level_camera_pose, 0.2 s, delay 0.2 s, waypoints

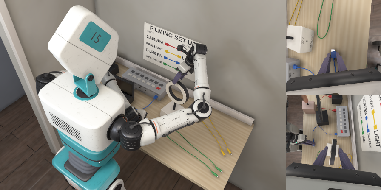R 218 946 1037, -24 94 24, 70 0 71, 48. L 56 1247 913, 37 89 26, -36 40 -84, 23. Base. Camera 2049, 2 72 69, 100 -2 0
R554737509476594524570500571048 L514812478537589526464540416023 B500500500

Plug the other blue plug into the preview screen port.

R555736509476594524570500571048 L514812479532594514462527411023
